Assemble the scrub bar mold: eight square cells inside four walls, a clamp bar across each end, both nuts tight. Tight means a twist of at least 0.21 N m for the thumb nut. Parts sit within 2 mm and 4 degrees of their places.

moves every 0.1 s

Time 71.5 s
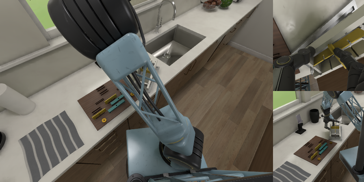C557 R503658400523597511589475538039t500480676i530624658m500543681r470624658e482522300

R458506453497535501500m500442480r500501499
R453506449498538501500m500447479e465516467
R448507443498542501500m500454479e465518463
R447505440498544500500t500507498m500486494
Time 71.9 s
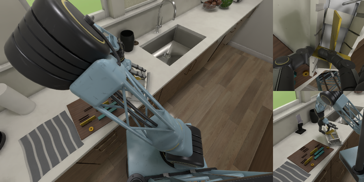C557 R485659382525597499596475490000t500476677i530624657m500497669r470623658e468528287

R449502442498545500500t500511497i500496503m500510504r500497502
R453504445498542499500i500492506m500519509r500493506
R457508453498538500500t500502499i500501499m500521509r500503497
R466514464498530500500t500498501m500514506r500505496
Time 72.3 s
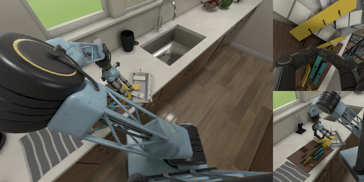C557 R466661361520597485575475439002t500484675i530619661m500509675r470617663e459534273

R479517478498519500500r500508493
R489514489499509500500
R496508496
R499502498t500499500r500501499
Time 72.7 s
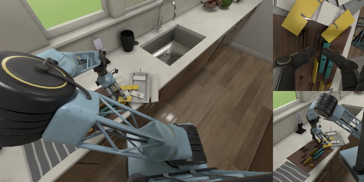C557 R459666354518597481563474427014t500481676i530624657m500518678r470625657e455538270

hold
R500500500
hold
hold
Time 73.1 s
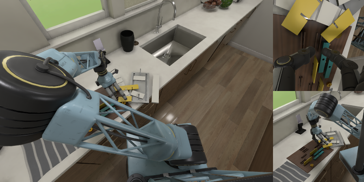C557 R459666354517597481563474427014t500480676i530624657m500518678r470625657e455537270

hold
hold
hold
R500492500
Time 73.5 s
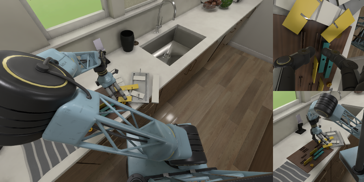C557 R459666354517597481563474427014t500480676i530624657m500518678r470625657e455537270

R500482500
R501466500e512486490
R501457500
R500461500
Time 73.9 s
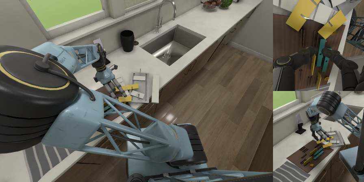C557 R459655354517597481563474427015t500480676i530624657m500518678r470625657e460532267

R500474500
R501488501
R500496500
hold
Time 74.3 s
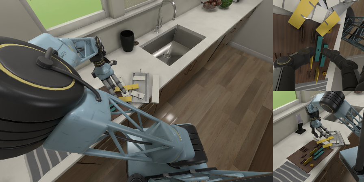C557 R459647354517597481563474427015t500480676i530624657m500518678r470625657e463529265

hold
R500500500t500496501i500499501m500504501r500498501
Rt500479507i500491508m500521506r500490508
Rt500457507i500479515m500540506r500479515
Rt500438501i500475517m500558501r500471518
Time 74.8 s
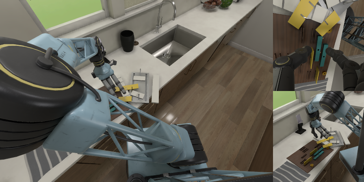C557 R459648354517597481563474427048t500464681i530617663m500536683r470616664e463529265

Rt500443495i500479513m500549497r500474515
Rt500462492m500536493
Rt500481494m500518495r500493503
Ri500504497m500509497
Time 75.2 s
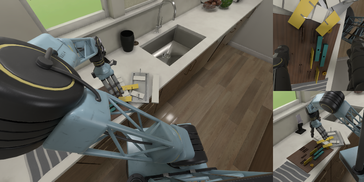C557 R459648354517597481563474427152t500411677i530591680m500587679r470591678e463529265

hold
Rt500498499i500506496e496504498
Ri500506496e490510494
Ri500506496e485515491
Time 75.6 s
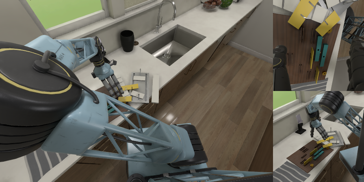C557 R459648354517597481563474427152t500408676i530590680m500590678r470591678e461531264

Ri500506496e484516491
Ri500506496e483517492
Ri500506496e483518492
Ri500506496e483520492
